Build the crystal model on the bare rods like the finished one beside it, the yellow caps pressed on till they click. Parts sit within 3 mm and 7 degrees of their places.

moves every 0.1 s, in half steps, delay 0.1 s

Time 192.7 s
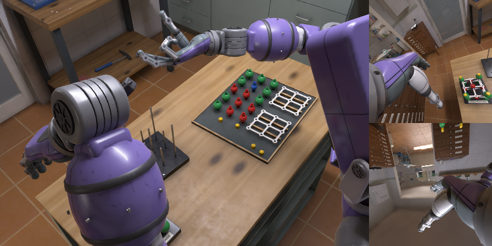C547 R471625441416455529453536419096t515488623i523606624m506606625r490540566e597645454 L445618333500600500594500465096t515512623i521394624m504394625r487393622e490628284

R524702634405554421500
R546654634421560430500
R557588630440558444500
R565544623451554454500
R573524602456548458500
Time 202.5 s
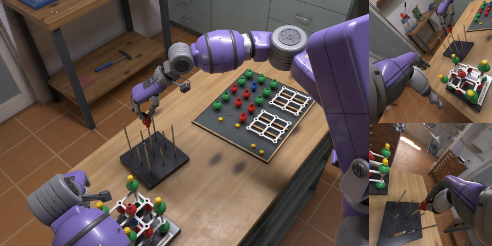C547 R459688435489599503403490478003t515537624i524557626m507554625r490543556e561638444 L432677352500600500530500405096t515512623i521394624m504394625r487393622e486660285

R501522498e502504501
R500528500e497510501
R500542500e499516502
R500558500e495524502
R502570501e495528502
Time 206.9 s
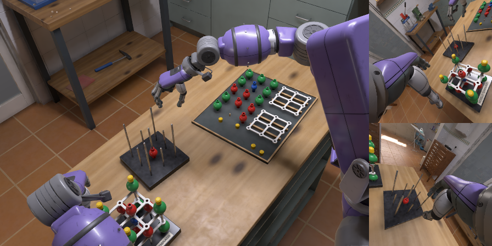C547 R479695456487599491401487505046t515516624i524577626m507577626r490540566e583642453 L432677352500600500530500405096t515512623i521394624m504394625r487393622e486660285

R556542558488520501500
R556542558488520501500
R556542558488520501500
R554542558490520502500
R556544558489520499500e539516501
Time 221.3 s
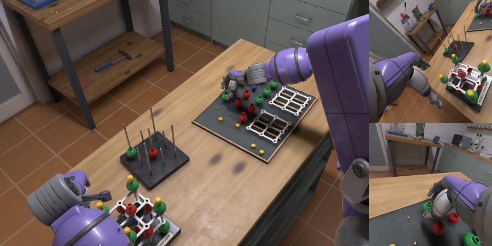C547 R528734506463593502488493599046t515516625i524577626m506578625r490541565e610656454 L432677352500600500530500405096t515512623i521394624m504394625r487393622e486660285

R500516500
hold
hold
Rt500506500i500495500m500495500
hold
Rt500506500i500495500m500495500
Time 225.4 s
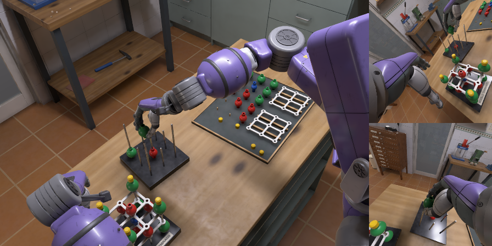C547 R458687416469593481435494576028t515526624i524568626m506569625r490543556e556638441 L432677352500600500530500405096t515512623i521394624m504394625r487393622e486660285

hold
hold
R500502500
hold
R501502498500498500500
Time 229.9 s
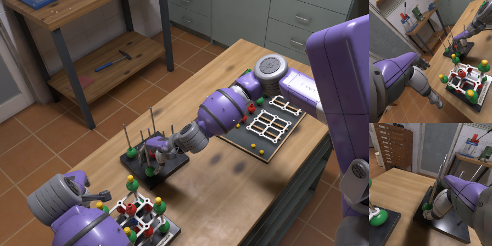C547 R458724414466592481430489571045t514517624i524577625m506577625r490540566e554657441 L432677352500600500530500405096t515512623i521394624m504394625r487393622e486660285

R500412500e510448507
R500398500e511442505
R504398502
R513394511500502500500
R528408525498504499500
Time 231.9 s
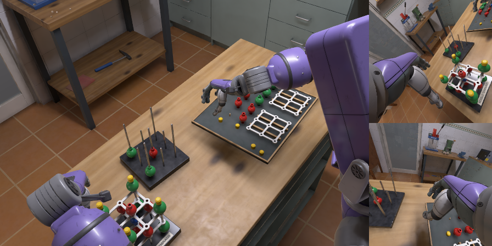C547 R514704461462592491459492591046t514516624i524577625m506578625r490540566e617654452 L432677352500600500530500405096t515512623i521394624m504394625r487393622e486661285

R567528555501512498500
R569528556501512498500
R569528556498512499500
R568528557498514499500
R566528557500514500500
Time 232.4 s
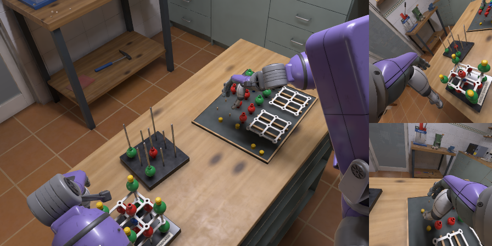C547 R533712477462592495471493595046t514516624i524577625m506578625r490540566e632658447 L432677352500600500530500405096t515512623i521394624m504394625r487393622e486661285

R567528555501512498500e543514476 Le502500501
R565528554501512498500
R566528557500512500500
R569530556498512499500
R567526555498512499500
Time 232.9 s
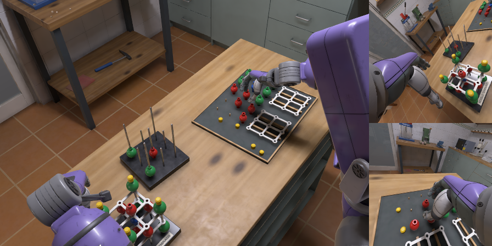C547 R549719490463593499480493598046t514516624i524577625m506578625r490540566e642660441 L432677352500600500530500405096t515512623i521394624m504394625r487393622e486661285

R562524550500512500500e520506487
R548520539500510500500e516506490
R537516529501508498500e510504494
R517506515e503500499
Re503500499
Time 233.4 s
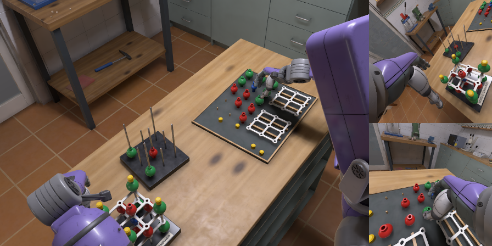C547 R561724500463593501488494599046t514516624i524577625m506578625r490540566e645660439 L432677352500600500530500405096t515512623i521394624m504394625r487393622e486661285

hold
hold
R500512500
R501528498
R501544498499500502500
R501552498
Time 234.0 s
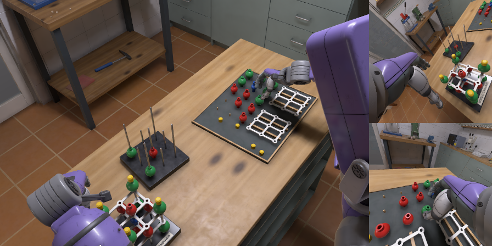C547 R561728499463593501488494599046t514516624i524577625m506578625r490540566e644661439 L432677352500600500530500405096t515512623i521394624m504394625r487393622e486661285

R500546500
R500532500
R498516499
hold
hold
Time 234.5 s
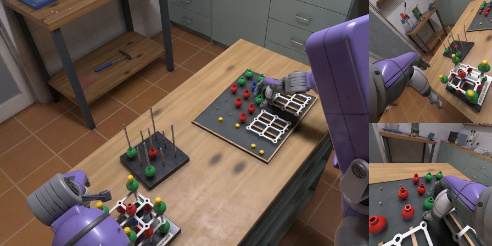C547 R561737499462593501488494599046t514516624i524577625m506578625r490540566e642662441 L432677352500600500530500405096t515512623i521394624m504394625r487393622e486661285

hold
Rt501505500i500496500m500496500
hold
Rt500505500i500496500m500496500
Rt500504500i500496500m500496500
Rt500504500i500496500m500496500
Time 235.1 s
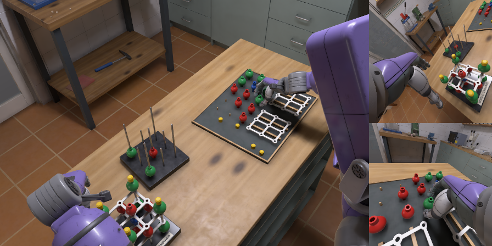C547 R561737499462593501488494599035t515522624i524572625m506573625r490540566e642662441 L432677352500600500530500405096t515512623i521394624m504394625r487393622e486661285

Rt500504500i500496500m500496500
Rt500501500i500496500m500496500
Rt500499500i500496501m500496501
Ri500496500m500501500
Rt500502500i499500500m501500500
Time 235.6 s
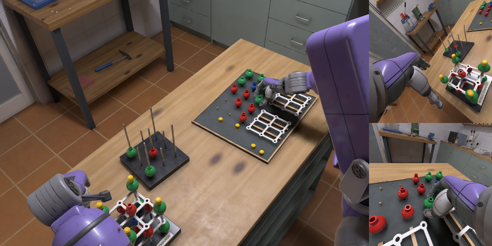C547 R561736499462593501488494599031t515522625i524567626m506568626r490540566e642662441 L432677352500600500530500405096t515512623i521394624m504394625r487393622e486661285

Rt500508499i499500499m500498499r500500499
Rt501511498i499498499m500496499r500500497
R500492500t501508498
R500476500t501508498i500496499r500500497
R498452499m500495498r500500497e516496490
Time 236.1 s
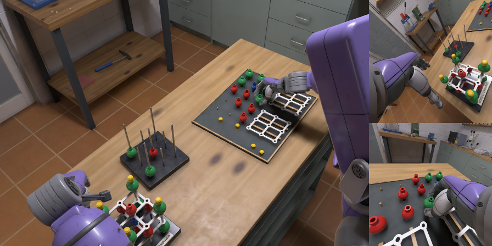C547 R561734499463593501488494599029t515525624i524568625m506569625r490540563e642661440 L432677352500600500530500405096t515512623i521394624m504394625r487393622e486661285

R493426496e520496487
R474420490500494500500r500501497
R447430476500486500500m500496499r500501497
R423446467501478498500
R409458463500476500500t500509498i499496499r500501498
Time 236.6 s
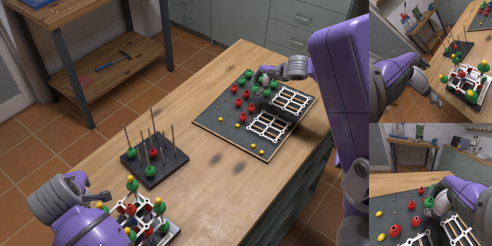C547 R551717495463593498479493598028t515524624i524567625m506569625r490541558e642659441 L432677352500600500530500405096t515512623i521394624m504394625r487393622e486660285

R405466458500474500500r500501498
R407468459500474500500m500495498
R407468459500474500500r500501499
R407468459499476502500
R405468458499476502500
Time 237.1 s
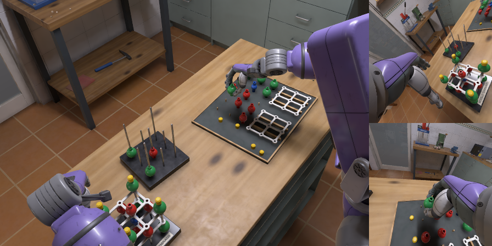C547 R526708484464593489457494590028t515525624i524567625m507569625r490543556e627655449 L432677352500600500530500405096t515512623i521394624m504394625r487393622e486660285

R405468458500474500500
R406468461500474500500t501509498i500495499
R407468459500476500500t501510498
R405468458502476501500
R403468457502474501500
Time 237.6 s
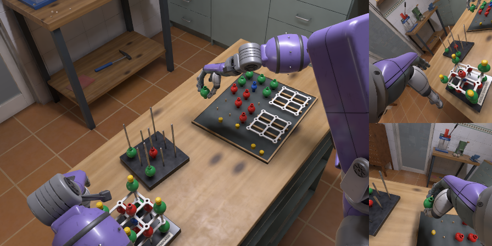C547 R501700473468593482438494578028t515525624i524567625m507569625r490543556e607651454 L432677352500600500530500405096t515512623i521394624m504394625r487393622e486660285

R405468458499474502500e413476505
R405468458499476502500
R406466461500476500500
R407466459500476500500
R408470460502476501500
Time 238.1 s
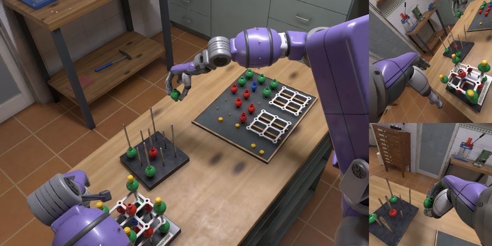C547 R476691461473593474421494561028t515525624i524567625m507569625r490543556e583646453 L432677352500600500530500405096t515512623i521394624m504394625r487393622e486660285

R412472462502476501500t501511498i499495499m499494499
R428480469500480500500
R451494478499488502500
R474504490499494502500m500494498
R491502496
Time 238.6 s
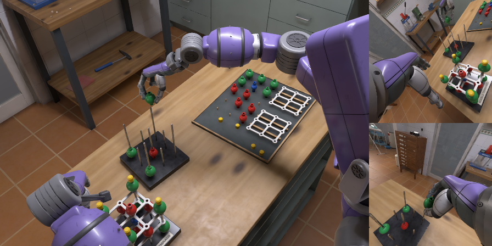C547 R460687454477593470413494549028t515525624i524567625m506568625r490543556e567645448 L432677352500600500530500405096t515512623i521394624m504394625r487393622e486661285

hold
hold
hold
R500502500502500501500
R500504500504500502500
R503506499
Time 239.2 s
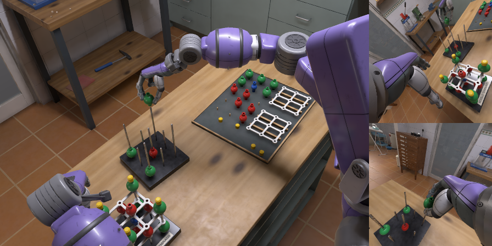C547 R459688454476593471413493548028t515525624i524567625m506568625r490543556e567646448 L432677352500600500530500405096t515512623i521394624m504394625r487393622e486661285

R503508499502500501500
R501514498
R500520500
R500528500
R500536500e500508500
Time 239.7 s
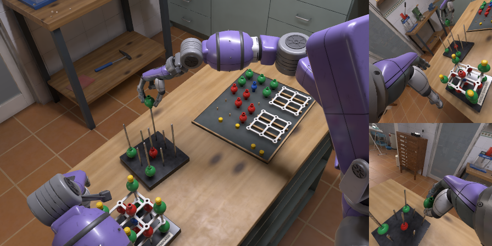C547 R460691454476593472413492548028t515525624i524567625m506568625r490543556e567647448 L432677352500600500530500405096t515512623i521394624m504394625r487393622e486661285

R500556500e498514499
R500570500e494524499
R500582500e492532498
R500584500e491534496
R500582500
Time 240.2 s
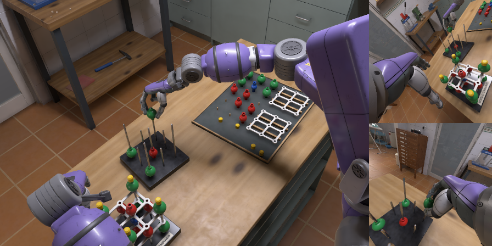C547 R460708454476593472413492548028t515525624i524567625m506568625r490543556e566654448 L432677352500600500530500405096t515512623i521394624m504394625r487393622e486660285

R500582500
R501582498
R500572500
R500556500
R500538500
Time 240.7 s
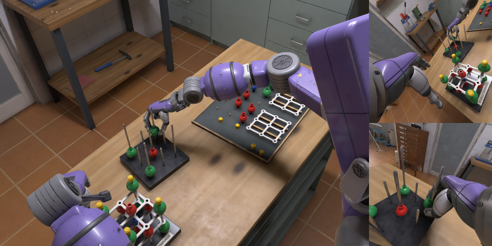C547 R460729454476593472413492548028t515525624i524567625m506568625r490543556e563664446 L432677352500600500530500405096t515512623i521394624m504394625r487393622e486660285

R500520500
hold
hold
hold
Rt501505499i499497499m500497499
Rt500499500i500499500m500499500
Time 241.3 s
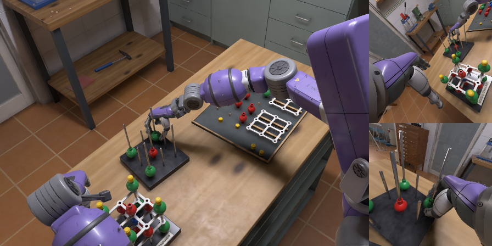C547 R460733454476593472413492549028t515525624i524567625m506569625r490543556e562665445 L432677352500600500530500405096t515512623i521394624m504394625r487393622e486660285

Ri500501500m500501500
Rt500499500i500502500m500502500
Rt500498500i500503500m500502500
Rt500497500i500503500m500503500
Rt500495500i500506500m500505500r500499504
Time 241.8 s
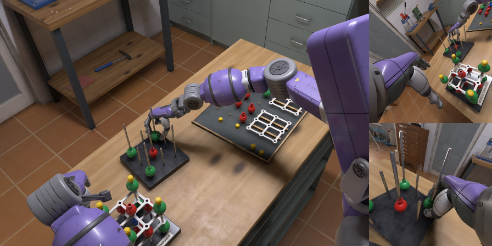C547 R460733454476593472413492549033t515522624i524570625m506571626r490543556e562665445 L432677352500600500530500405096t515512623i521394624m504394625r487393622e486660285

Rr500499505
Ri500504500r500499505
Rr500499505
Rr500499504
Rr500499504
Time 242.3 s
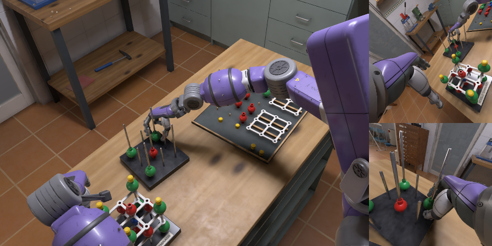C547 R460733454476593472413492549043t515518624i524576625m506576626r490541563e562665445 L432677352500600500530500405096t515512623i521394624m504394625r487393622e486660285

hold
hold
R500482500t500498500i500502500m500502500
R500462500e505472507
R500434500
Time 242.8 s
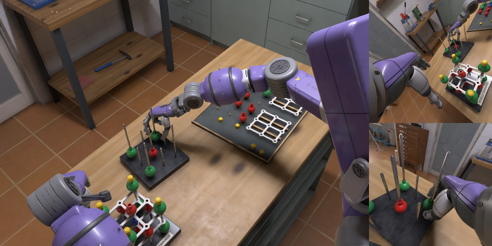C547 R460729454476593472413492548045t514516624i524577625m506577626r490540566e563663446 L432677352500600500530500405096t515512623i521394624m504394625r487393622e486660285

R500414500
R500400500
R500392500
R502388501e514452507
R508396506500502500500e513452506
